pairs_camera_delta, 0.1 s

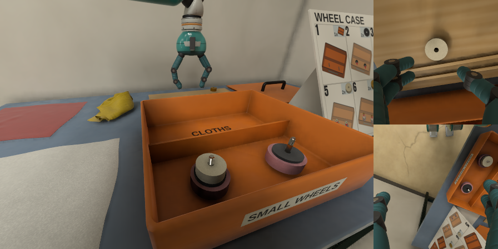R 189 -114 -87, 0 87 50, -71 -35 61, 126, tips 0 -75 146, 12 74 147, -12 74 147. L 13 -140 471, -1 87 50, 100 -2 5, 60, tips 0 39 145, 12 -38 146, -12 -38 147. Base. Head 45 30. Camera 200, 0 -87 -50

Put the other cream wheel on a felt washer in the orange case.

L: position x=-1 y=+3 z=+13 rotation rx=+0.4 ry=-0.4 rz=-0.2 grip=+1 thumb thumb_x=+0 thumb_y=+0 thumb_z=+0 index index_x=+0 index_y=+0 index_z=+0 middle middle_x=+0 middle_y=+0 middle_z=+0
